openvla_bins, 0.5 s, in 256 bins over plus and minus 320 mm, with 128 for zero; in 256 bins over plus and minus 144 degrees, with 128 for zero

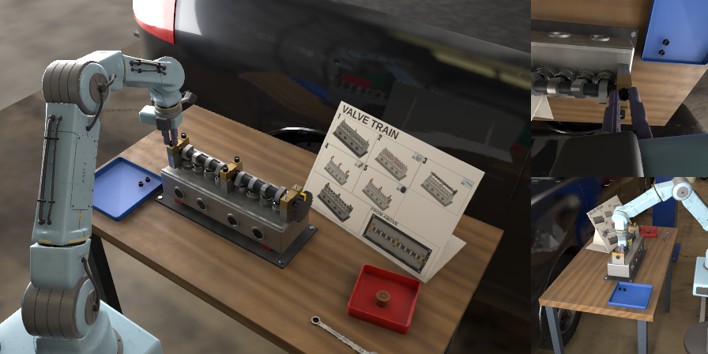R -246 -96 1420, 1 77 64, -95 -20 25, 12. Base. Camera 1030, 0 -77 -64

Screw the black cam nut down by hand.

128 128 128 128 128 128 95 128 128 128
